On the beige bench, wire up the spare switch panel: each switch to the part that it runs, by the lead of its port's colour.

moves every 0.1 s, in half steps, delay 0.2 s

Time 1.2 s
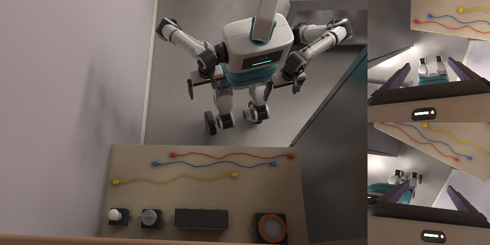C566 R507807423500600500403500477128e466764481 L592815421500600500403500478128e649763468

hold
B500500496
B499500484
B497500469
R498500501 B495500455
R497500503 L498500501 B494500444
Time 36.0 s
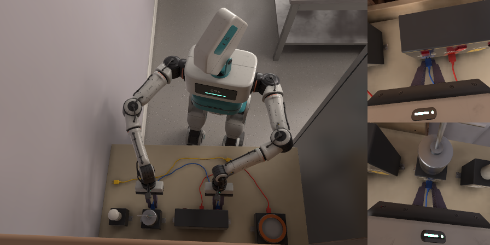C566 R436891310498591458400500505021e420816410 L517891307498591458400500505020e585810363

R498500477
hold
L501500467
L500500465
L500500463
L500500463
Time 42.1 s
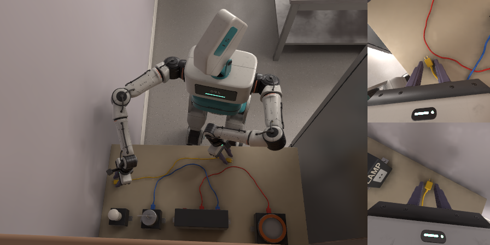C566 R386896344455588486470500596037e406812424 L536896370535590474441500420037e576804365

R500500500500500500463 L500500500500500500462
hold
hold
hold
hold
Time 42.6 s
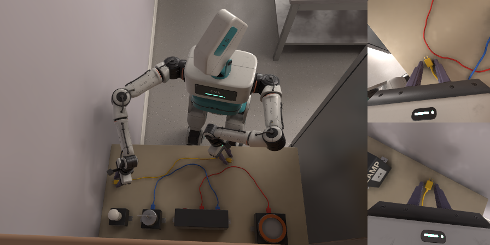C566 R386897344455588486470500596037e406813424 L536897370535590474441500420034e576804365

hold
hold
hold
hold
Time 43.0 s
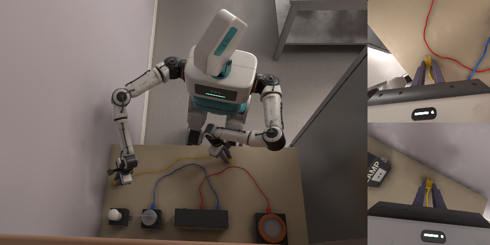C566 R386896344455588486470500596021e406813424 L536897370535590474441500420020e576804365

hold
R501484496500494500500 L491482493500504500500
R504466493500486500500 L482464484500510500500
R505456489500478500500 L470456475500516500500
R506458487500472500500e491478518 L462456466500522500500
R509468482500468500500e493478519 L452466457500526500500
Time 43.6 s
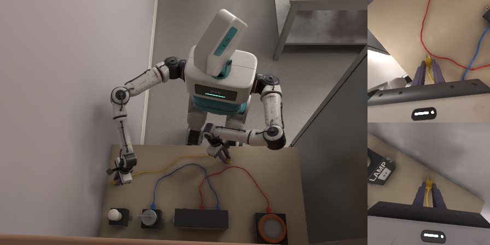C566 R386892343456588483464500593021e405811425 L533892368534590472437500423020e576802365

R509478482500466500500e491490516 L445480451500526500500
R510486480500466500500 L437488443498528499500
R510490478500466500500 L430492439498532501500e467500505
R512494479500464500500 L428496438499532502500e467500505
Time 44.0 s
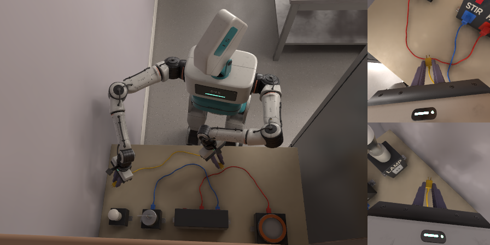C566 R388885339462588473442500582021e403807429 L522885359528590467423501436020e573800367

R512496479500462500500 L430496439499532502500e470508504
R512498479500462500500 L432498439499532502500
R512498479500462500500 L432498439498532501500
R511498476500462500500 L432498439498532501500
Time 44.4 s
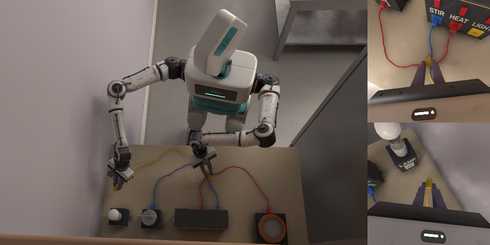C566 R391884335471588463422500562021e402808432 L506884345519590461410500456020e566801368

R510500478500464500500 L430498441500532500500
R510502480500466500500 L426500438500532500500
R510502480498470499500 L428502438499532502500e457520511
R507506481500472500500 L446502449498526501500
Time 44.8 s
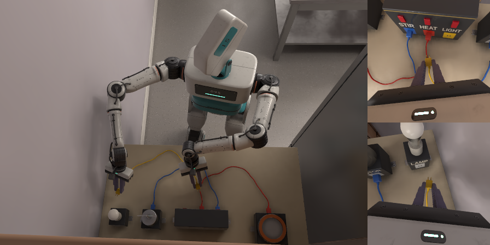C566 R393884330482588457408500539021e401811433 L491884332510590458402501478020e558805369

R508508479500472500500 L463506462498520501500
R507516477500474500500 L474514468499516502500
R505522474500478500500 L480522467499514502500
R503526476500482500500 L485528471499512502500
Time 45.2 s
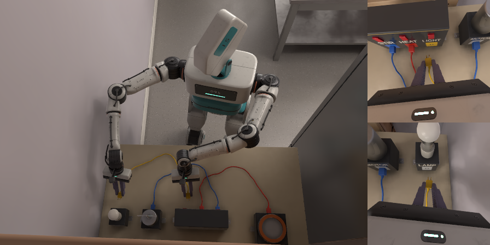C566 R395885325492588454402500518021e401814431 L480885322502590456400501496020e551810371

R502524480500486500500 L493530475500510500500
R499514487 L498518485498506499500
hold
hold
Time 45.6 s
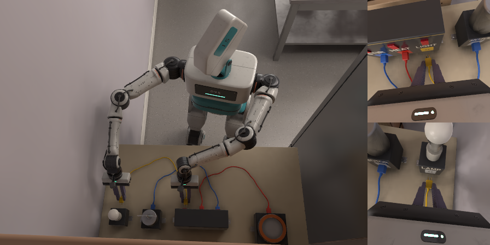C566 R395891320498589454400500505021e404819426 L478891316498590457400500504020e548816371

hold
hold
R499500489 L501500488
R500500479 L500500477
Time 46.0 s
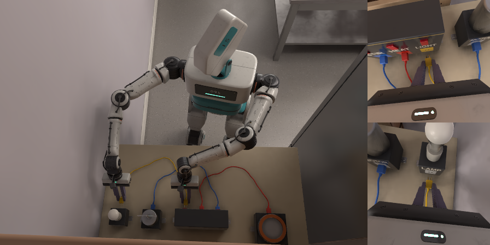C566 R395891320498588453400500506021e404819426 L478891316498590456400500505020e549816371

R502500478 L498502477
R499500481498500501500 L499502483
R499500483 L498500485
R498500485 L499498483498500501500
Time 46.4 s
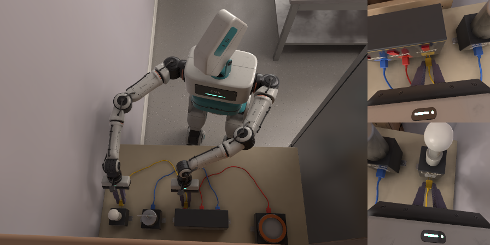C566 R395891316498588453400500506021e407820422 L478891312498590456400500505020e547818371

R501500484498500499500 L499498481496500501500
R500500479496500501500 L500498477
R500500477 L501498475
R499500473 L500498471494500500500
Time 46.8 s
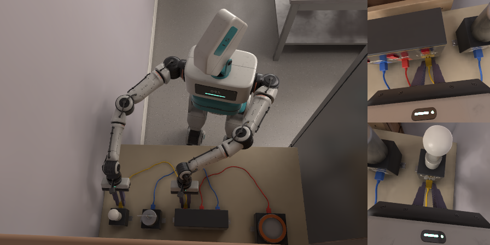C566 R395891314498588453400500505021e409822419 L477891310498590456400500505020e546819372

R499500468494500500500 L499498466
R498500470 L499498466
R499500468
L500500469491502502500
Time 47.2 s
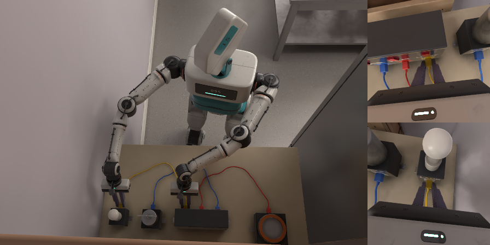C566 R395891313498588453400500505021e412823417 L477891308498590457400500505020e543821373

hold
hold
R499500475 L501498475
R499500481494500500500e497490503 L501498482494500500500e509494496
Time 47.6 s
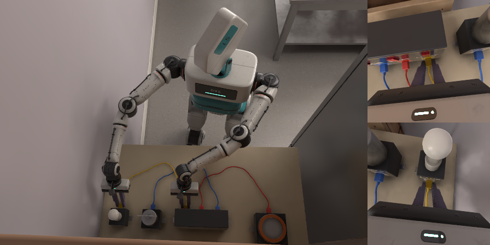C566 R395891313498589454400500505021e413823416 L477891308498590456400500505020e543821374

R499500487496500501500 L501498488496500501500e507488496
R502500494 L502498494
R502500501498500501500 L502498499498500501500
R503500505500500500500 L503498505500500500500
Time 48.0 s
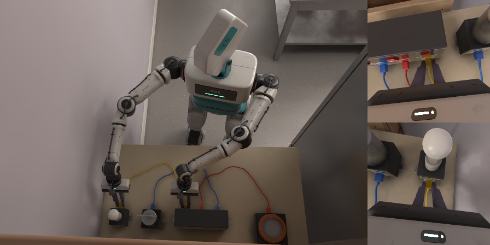C566 R395891313498588453400500505021e411821417 L477891308498590456400500505020e544820373

R503500505
R500500506 L502498507
hold
hold
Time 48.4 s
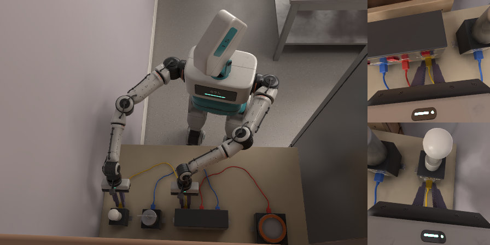C566 R395891313497588453400500505021e410820418 L477891308497590456400500505020e545819372

R500500506502500501513 L501498504502500499513
R503500505 L503498503
R501500502
L501498502
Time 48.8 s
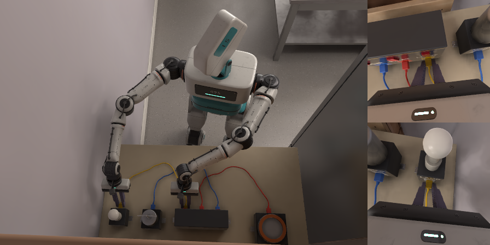C566 R395891313497588452400500505021e410820419 L477891308498590456400500505020e545819372

R500498500 L501500498
R501498498 L499500498
R501486504 L500486506
R501470513500500500509 L500470515500500500509
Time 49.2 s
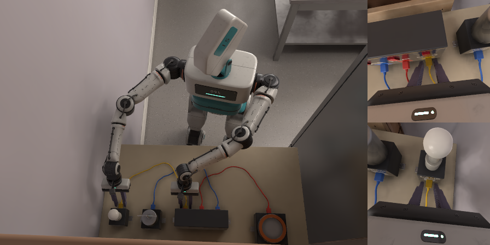C566 R395891313497588453400500505034e410820418 L478891308498590457400500505033e545819373

R498456520 L502454523
R502448523501500498521 L501448532500500500521
R501440527 L504442538
R500434529500500500515 L503440547500500500515e521448500
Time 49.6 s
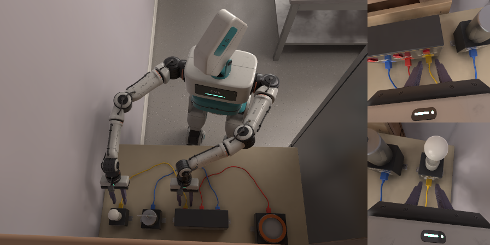C566 R395884316497588453400500505053e408817421 L478883312498590456400500505053e547815372

R502434530 L502444552
R503438528 L502458552
R500452521 L503478542
R499466516 L502494530
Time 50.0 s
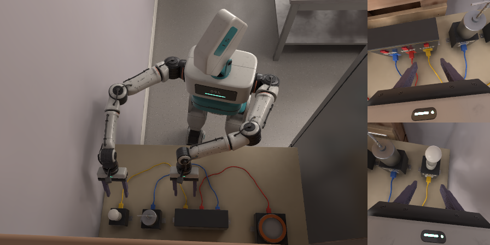C566 R396869322497588453400500506078e403810428 L478871323497590456400500505078e552804371

R502484509 L502502515
hold
hold
hold
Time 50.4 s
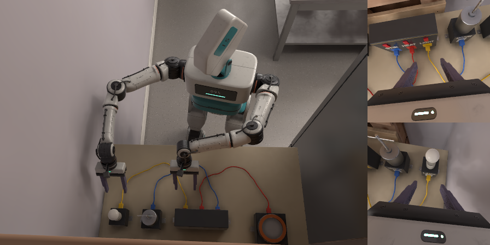C566 R396863325497588453400500506078e402807432 L479869328498590456400500505078e554801371

R500500500
hold
hold
hold
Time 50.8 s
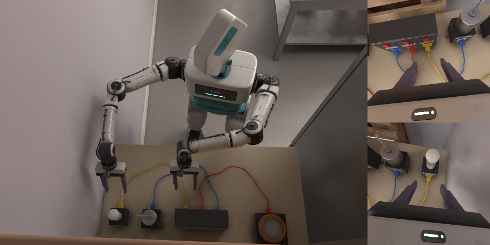C566 R396863325498588453400500505078e402807432 L479869328498590456400500505078e554801371

hold
hold
hold
hold
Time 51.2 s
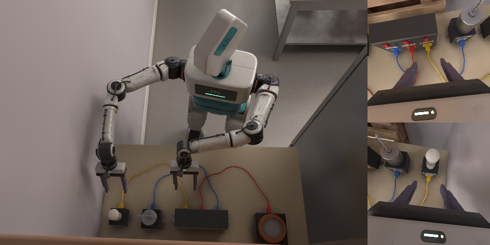C566 R396863325498588453400500505078e402807432 L479870328498590456400500505078e554801371

done
